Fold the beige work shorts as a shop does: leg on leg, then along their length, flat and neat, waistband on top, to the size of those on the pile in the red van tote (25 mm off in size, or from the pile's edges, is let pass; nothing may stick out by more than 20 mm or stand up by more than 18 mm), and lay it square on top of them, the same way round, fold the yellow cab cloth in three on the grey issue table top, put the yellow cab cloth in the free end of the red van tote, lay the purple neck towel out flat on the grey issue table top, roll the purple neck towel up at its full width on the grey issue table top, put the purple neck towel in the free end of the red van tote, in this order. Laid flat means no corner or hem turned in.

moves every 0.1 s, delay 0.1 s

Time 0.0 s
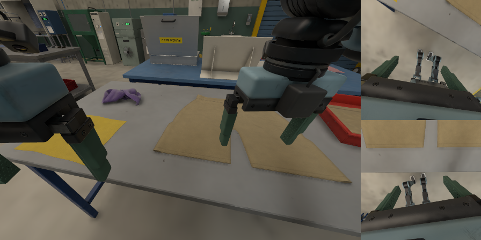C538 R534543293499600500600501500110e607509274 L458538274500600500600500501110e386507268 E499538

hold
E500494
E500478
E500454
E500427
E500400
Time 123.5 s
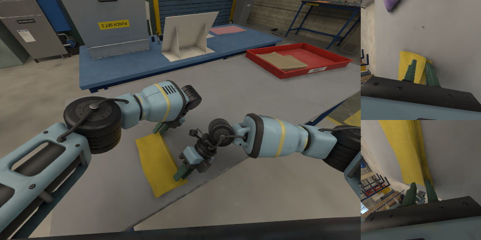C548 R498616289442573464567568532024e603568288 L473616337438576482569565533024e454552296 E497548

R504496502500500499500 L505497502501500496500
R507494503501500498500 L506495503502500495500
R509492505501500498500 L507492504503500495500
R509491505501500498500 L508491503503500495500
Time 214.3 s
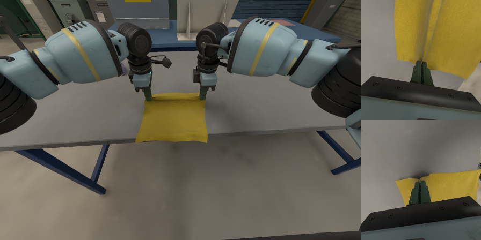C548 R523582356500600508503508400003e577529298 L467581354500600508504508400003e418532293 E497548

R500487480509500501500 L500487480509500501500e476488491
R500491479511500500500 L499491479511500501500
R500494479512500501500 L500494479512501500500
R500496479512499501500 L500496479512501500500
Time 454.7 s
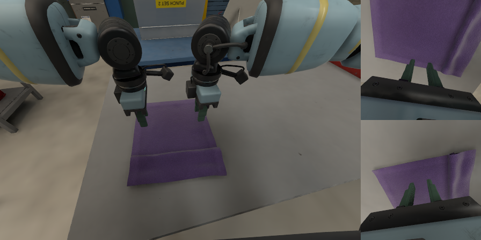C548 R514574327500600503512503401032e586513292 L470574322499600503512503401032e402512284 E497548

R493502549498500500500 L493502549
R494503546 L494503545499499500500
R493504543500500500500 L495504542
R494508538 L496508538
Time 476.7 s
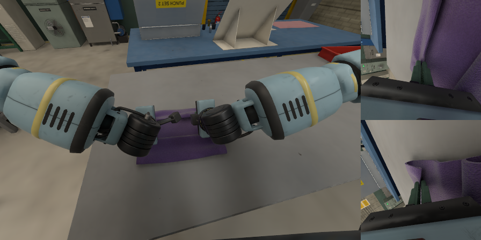C548 R516588340490564576508577437011e589516292 L472588333490564576508577437005e412514288 E497548

R500498499 L500497499
R501498498 L501498499
R501498497 L501498498
R501498494e499497499 L501499495
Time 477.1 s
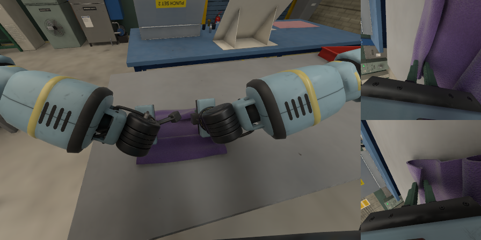C548 R517587340490564576508577437017e590516292 L472587332490564576508577437016e412513288 E497548

R501499492e499497499 L501499493
R501499491e501498499 L501499492
R502499490e501499499 L501498492
R501498491498500500500e502495498 L501498493498500500500
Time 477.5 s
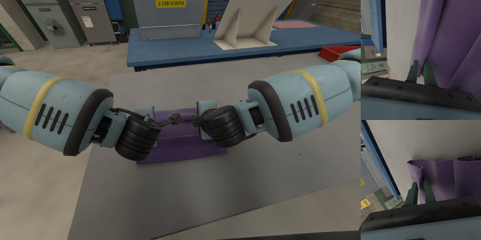C548 R517586337490564576508577437017e590514292 L473587330490564576508577437016e412513288 E497548

R501497492496500500500 L501497493496500500500
R501495492493500499500 L501494493493500499500
R501492492491500498500e508493495 L501491494491500498500
R501489493490500498500e509499496 L501490494490500498500e494487492
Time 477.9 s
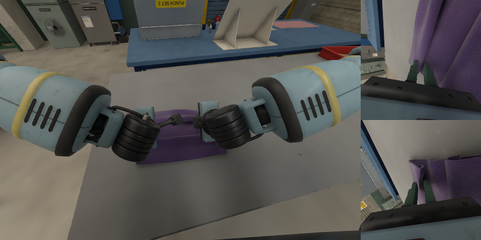C548 R517585333491568573509573432017e591512290 L473585327491568573508573432016e411511287 E497548

R502489493489500498500 L501490494489499499500e495487493
R502490493487500498500 L501490494487499499500
R501492493485500498500 L500491493484500498500
R501491493483501498500 L500491493483500498500
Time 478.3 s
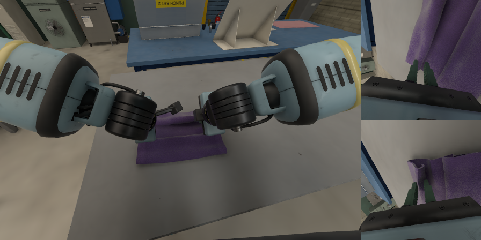C548 R518581330492580560510561421017e594509288 L473581324492580560510561421016e408506284 E497548

R501491493482501497500 L501491493483500497500
R501491493483500497500 L502491493483500497500
R501492493484500498500 L501491493484500498500
R500494496490500499500 L501495495490500499500
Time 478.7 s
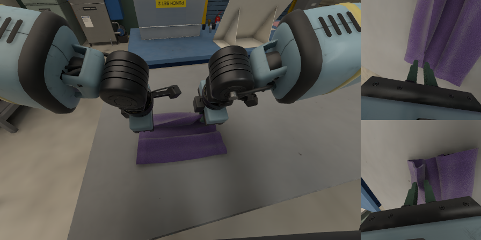C548 R518577326495592538512538408017e593507287 L474577321495592538512538408016e405506282 E497548

R500498499496500499500
L500500500
hold
hold
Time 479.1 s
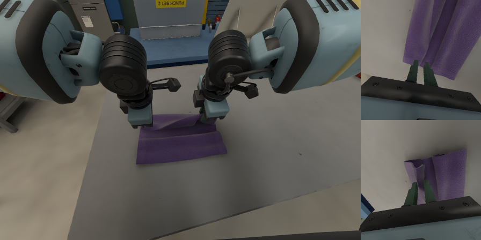C548 R518575325496596529512529405017e593507288 L474575319496595530512530405016e404506282 E497548

hold
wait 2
R500496499e503504501 L500496500e498506502
R500488499e506509504 L501489499e494514505
R500481500501500500500e506509505 L501481500e493515506
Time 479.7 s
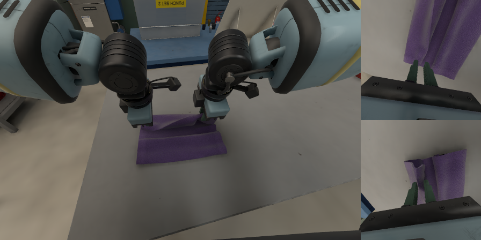C548 R518575325497596529512530405017e593508288 L474574320496595530512530405016e404508283 E497548

R499475501e505505504 L500475501e495511505
R499473500e503501502 L500473500e497507504
R500476500e501497501 L501477500e500503503
R500480501e501495501 L501481500e500499501
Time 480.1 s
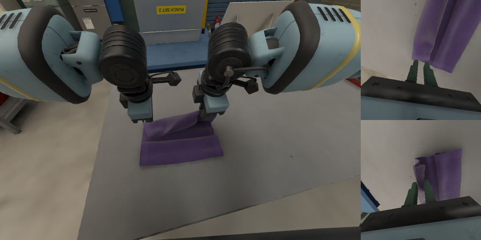C548 R518572328496595530512530405017e595519292 L474572322496595530512530405016e402521287 E497548

R500479501e501493500 L501480500e500497501
R500478500e499494501 L500478500e501499500
R499479500e499496500 L500479500e502500500
R499485500e499498500 L500485500e502502500
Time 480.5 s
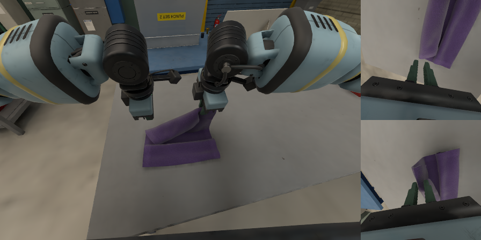C548 R518573330496595530512530405017e595526295 L474573325496595530512530405016e402530290 E497548

Re499505501 L501493500e504510501
L501500500e502513501
hold
hold
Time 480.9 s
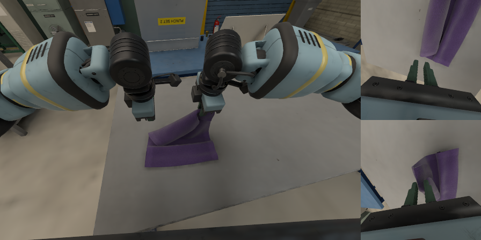C548 R518576332497595530512530405017e594533296 L474576326496595529512530405016e403539292 E497548

hold
hold
hold
hold
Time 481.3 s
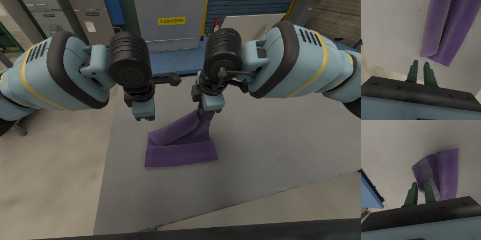C548 R518576332497595530512530405017e594533296 L474576326496595530512530405016e403539292 E497548

B501499500
B502499501
B502498501
B503498501
B503498501
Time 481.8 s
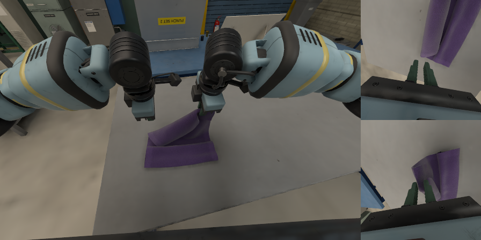C548 R518576332497595530512530405017e594533296 L474576326496595530512530405016e403539292 E497548

B504498502
B504498502
R500500500 B504498502
B504497502
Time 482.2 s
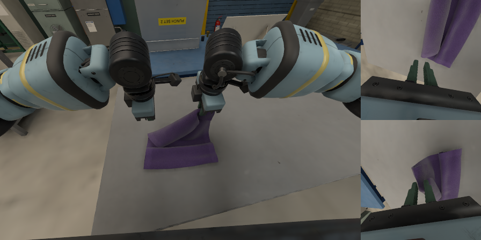C548 R518576332497595530512530405017e594533296 L474576326496595530512530405016e403539292 E497548

B505497502
B505497502
B504498501
B503498501
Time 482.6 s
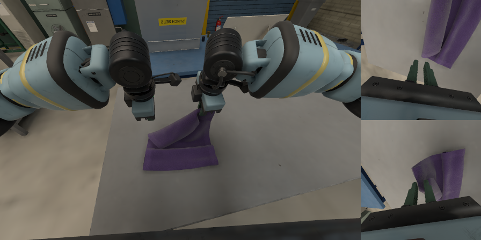C548 R518576332497595530512530405017e594533296 L474576326496595530512530405016e403539292 E497548

B503498501
B503498501
hold
B502499501
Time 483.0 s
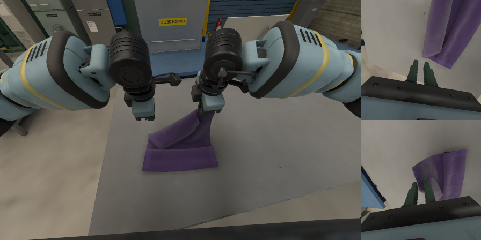C548 R518576332497595530512530405017e594533296 L474576326496595530512530405016e403539292 E497548

hold
hold
hold
hold
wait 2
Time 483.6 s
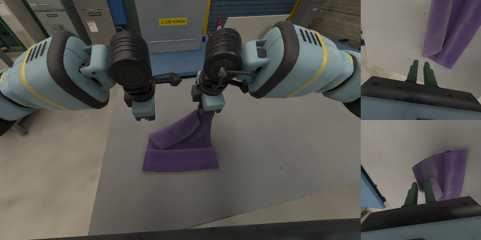C548 R518576332497595530512530405017e594533296 L474576326496595530512530405016e404539292 E497548

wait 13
R499506506499500500500
R498513512498500500500
R497519518496500500500
R497521522496501499500
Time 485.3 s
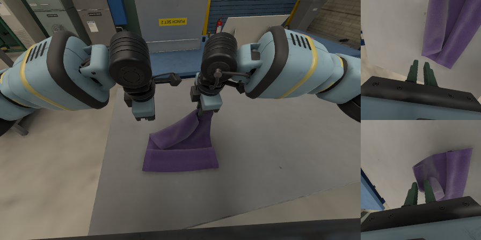C548 R518580335497596528512528405017e593534297 L474576326496595530512530405016e404539292 E497548

R496524524496501499500
R495527526495501500500
R494528529495501500500
R493529531495500499500
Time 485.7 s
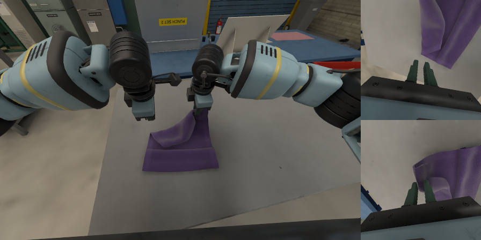C548 R516590346498598520511520403017e587539300 L474576326496595530512530405016e404539292 E497548

R492529531495500499500
R492528530496500499500
R493526525497500500500
R495523518496500500500
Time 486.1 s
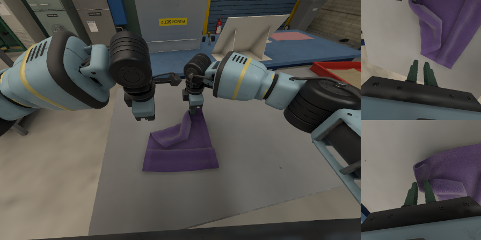C548 R513603359499599513511513401017e575546302 L474576326496595530512530405016e404539292 E497548

R497519511495500499500
R498514505495500499500
R499508502
hold
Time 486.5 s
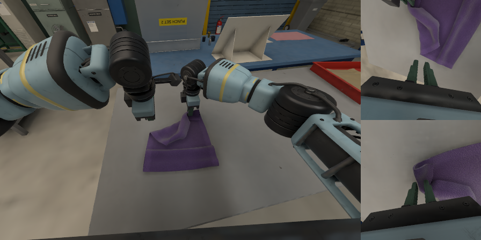C548 R512610363500600505511505401017e564550303 L474576326496595530512530405016e404539292 E497548

R500500500
R500500500500500500500
R500500500
R500500500500500500538
hold
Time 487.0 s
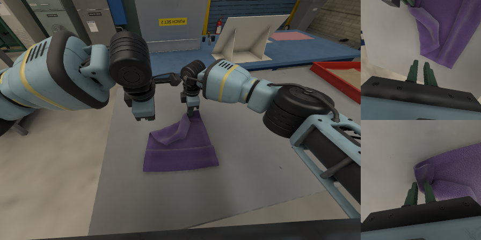C548 R512611363500600505511505401017e564550303 L474576326496595530512530405016e404539292 E497548

hold
hold
hold
R500499500
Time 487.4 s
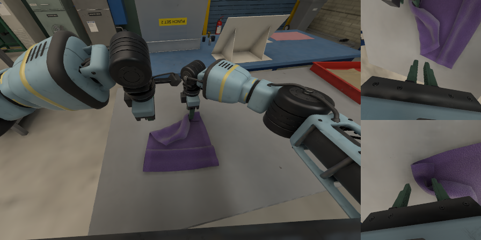C548 R512611363500600505511505401055e564550303 L474576326496595530512530405016e404539292 E497548

hold
hold
hold
R500499500
R500496500
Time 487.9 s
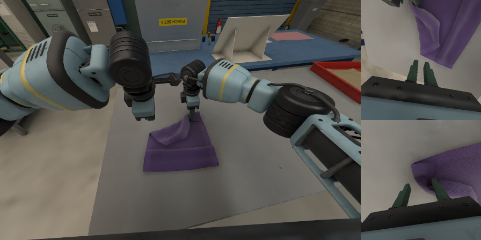C548 R512610363500600505511505401055e564550303 L474576326496595530512530405016e404539292 E497548

R500490500
R500483499
R500477498
R501474497
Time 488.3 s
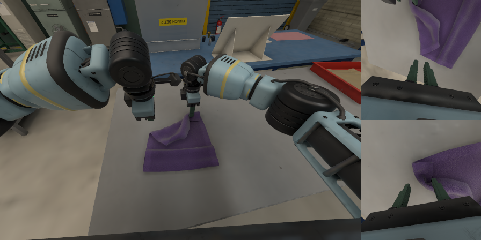C548 R512605363499600505511505401055e564548303 L474576326496595530512530405016e404539292 E497548

R503473493
R506474488
R508473480
R510474477
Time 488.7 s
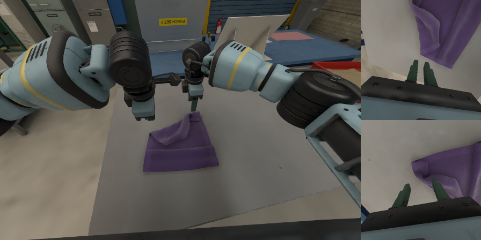C548 R514594359499600506511506401055e569542303 L474576326496595530512530405016e404539292 E497548

R507483484
R503494494
hold
hold
